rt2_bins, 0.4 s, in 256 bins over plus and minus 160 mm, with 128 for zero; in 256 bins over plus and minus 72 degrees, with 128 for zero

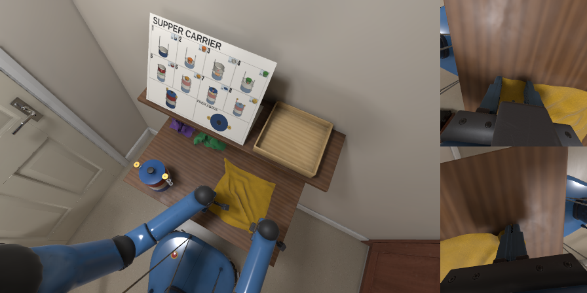R 403 -198 14, 0 0 -100, -100 0 0, 2. L 411 57 14, 4 0 -100, 100 -7 4, 43. Base. Camera 293 -51 1037, 36 17 -92, 47 -88 2

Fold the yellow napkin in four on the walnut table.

0 128 128 128 128 128 128 247 128 128 124 128 128 128 138 128 128 128
